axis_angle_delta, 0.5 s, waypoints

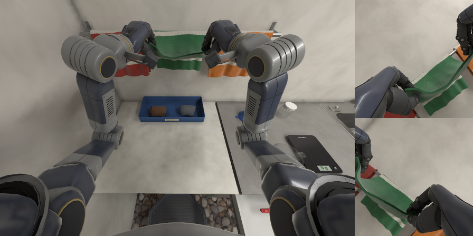R 550 -100 767, 68 21 -71, 67 21 71, 0, tips 14 39 124, 23 51 126, 5 51 125, -12 47 122, -28 49 109. L 551 84 764, 68 -21 -71, -68 21 -71, 0, tips 16 -42 122, 16 -56 126, 4 -53 124, -12 -49 122, -28 -51 109. Base. Head 0 52. Camera 110 0 943, 61 0 -79, 0 -100 0

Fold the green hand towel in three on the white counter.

right position: -0.1 0.0 0.0; thumb: 0.5 3.1 -1.5; index: -0.4 -1.9 -0.9; middle: 0.0 -0.9 -0.5; ring: 0.0 0.0 0.0; little: 0.0 0.0 0.0
left position: -0.1 0.0 0.1; thumb: 0.3 -2.4 -1.2; index: 0.3 1.9 -0.7; middle: 0.0 0.5 -0.2; ring: 0.0 -0.1 0.0; little: 0.0 0.0 0.0
base: -6.9 -0.1 0.0
